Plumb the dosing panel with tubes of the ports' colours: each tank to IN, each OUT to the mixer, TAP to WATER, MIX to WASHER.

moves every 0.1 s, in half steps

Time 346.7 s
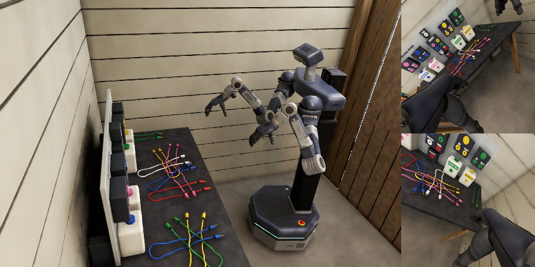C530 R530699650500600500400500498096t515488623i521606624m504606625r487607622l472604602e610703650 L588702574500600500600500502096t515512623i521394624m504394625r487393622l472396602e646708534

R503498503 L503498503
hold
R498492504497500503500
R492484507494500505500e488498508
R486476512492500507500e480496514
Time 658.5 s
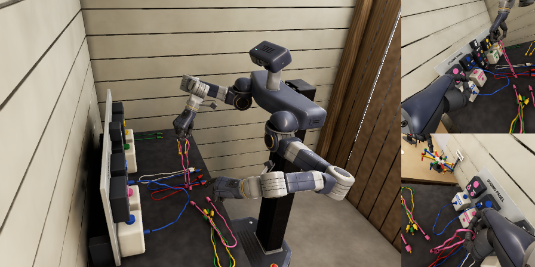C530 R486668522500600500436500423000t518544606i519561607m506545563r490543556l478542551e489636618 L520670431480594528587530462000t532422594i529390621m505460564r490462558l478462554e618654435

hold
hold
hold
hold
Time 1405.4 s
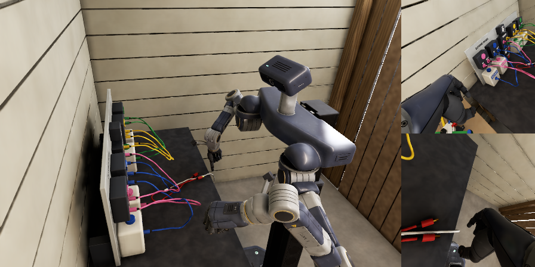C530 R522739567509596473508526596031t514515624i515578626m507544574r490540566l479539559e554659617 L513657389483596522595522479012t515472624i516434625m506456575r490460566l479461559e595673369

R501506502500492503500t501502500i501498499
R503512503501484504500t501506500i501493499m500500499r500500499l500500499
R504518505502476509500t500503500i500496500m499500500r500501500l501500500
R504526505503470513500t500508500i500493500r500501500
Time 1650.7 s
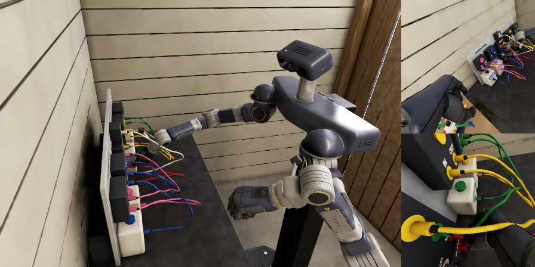C530 R420720545437568462490541591000t509539625i516554626m506544564r490543557l479541552e520671582 L529643389483596522595522479012t515472624i516434625m506456575r490460566l479461559e610660369

R500496497t507511497i502490497m500500501r500500501l500500501
R500494497m500500503r500499502l500499502
hold
R499496496i501490497m500500503r500499502l501499502
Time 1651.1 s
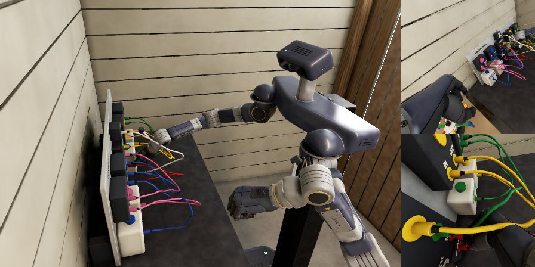C530 R420719545437568462490541591000t509538625i517553626m506544567r490542559l478540554e520671582 L529643389483596522595522479012t515472624i516434625m506456575r490460566l479461559e610660369

hold
hold
hold
hold
R503502497i502491497r500500501l500500501e498494501
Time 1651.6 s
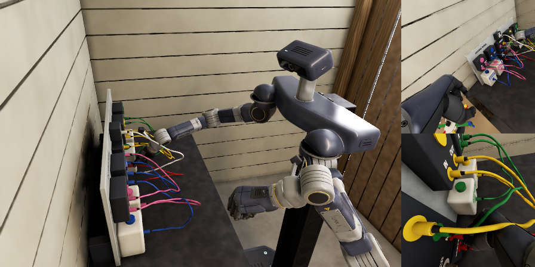C530 R420719545437568463490541591000t509538625i516553626m506544568r490541560l479540555e520671582 L529643389483596522595522479012t515472624i516434625m506456575r490460566l479461559e610660369

R507506499t507508498i501495498m500499502r500500502
Rt506501499i500502499m500499504r500499504l500500503
Rt505497499i498507500m500500505r500499505l500500503
R504504499t505497499i498509499m500500504r500499503
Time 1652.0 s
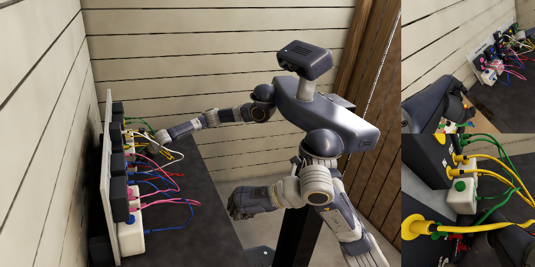C530 R421720544437568462489541591000t514536625i516556626m506544573r490540565l479540558e520670583 L529643389483596522595522480012t515472624i516434625m506456575r490460566l479461559e610660369

R506506500t504497499i499508498r500500502l500500502
R504504502t501498500
Ri500501500
Ri500499501
hold
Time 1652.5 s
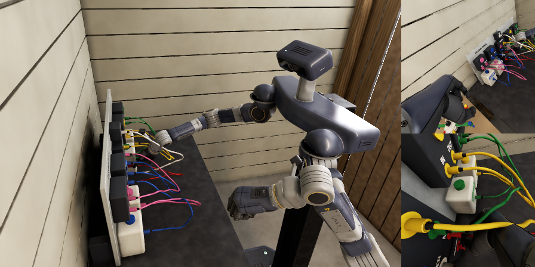C530 R421721544437568462489541591004t515533624i516561625m506543574r490540566l479540559e520671583 L529643388483596522595522480012t515472624i516434625m506456575r490460566l479461559e610660369

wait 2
Rt500501500
R502498499t500506499i501495499m500500499r500500499
Rt499504500i500497500m499500500r499500500
Rt499504500i500496500m499500500
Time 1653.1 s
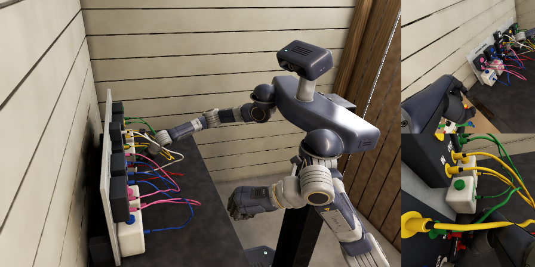C530 R421721544437568462489541591000t515537624i516558625m506543574r490540566l479540559e520671582 L529643388483596522595522479012t515472624i516434625m506456575r490460566l479461559e610660369

R501498502t499500500i500501500m500500501
Rt501505499i501495499m501500500
Rt501508498i501492498m501500497r500500497l500500498
Rt501506498i501494498
Rt501506498i501494498m500500497l501500497
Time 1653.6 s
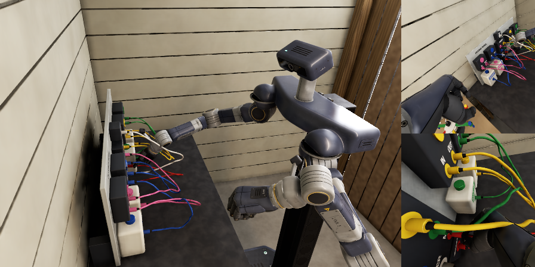C530 R421721544437568462489541591000t515537624i516556625m507543572r490540563l478540557e520671582 L529643389483596522595522479012t515472624i516434625m506456575r490460566l479461559e610660369

Rt501507498i501494498m500500497r500500497
Ri501493498m500500497l501501498
Rm500500497r500500497l500500498
Rt501508498m500500497r500501497l500500498
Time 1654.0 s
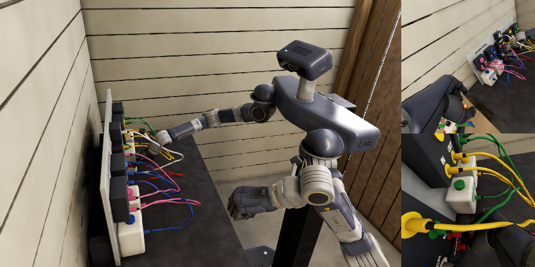C530 R421721544437568462489541591000t515538624i516556625m507544568r490540560l479540555e520671582 L529643389483596522595522479012t515472624i516434625m506456575r490460566l479461559e610660369

Rm500500497l500500498
Ri501492498m500500497r500501498l500501498
R500498500i501492497m500501498r500501498
R497498500t501509497i501491497m500501498l500501498
